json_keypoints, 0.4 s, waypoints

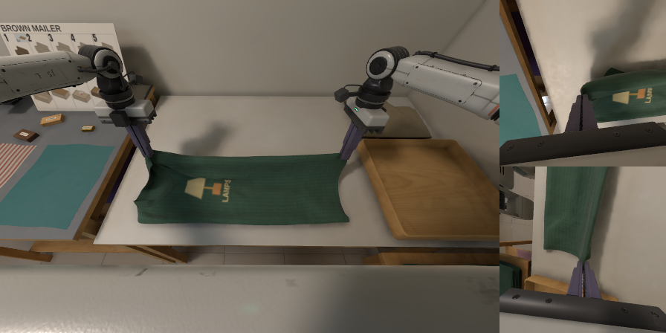R 497 -302 898, -22 0 -98, 98 0 -22, 4. L 503 327 899, -19 1 -98, 0 -100 -1, 2. Base. Head 0 56. Camera 141 0 1357, 56 0 -83, 0 -100 0
{"right": {"points": [523.0, -301.4, 1015.2, 485.0, -301.6, 900.8, 508.3, -301.6, 895.5]}, "left": {"points": [525.6, 326.5, 1016.9, 502.5, 316.0, 899.0, 502.5, 338.4, 899.2]}, "base": [0.0, 0.0, 0.000], "head": [0.002, 0.979]}

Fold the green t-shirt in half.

{"right": {"points": [539.8, -300.8, 996.4, 501.3, -301.5, 882.3, 520.7, -301.5, 877.5]}, "left": {"points": [543.9, 327.2, 997.9, 518.4, 317.7, 880.6, 518.4, 337.7, 880.7]}, "base": [-0.2, 0.0, 0.000], "head": [0.003, 0.977]}
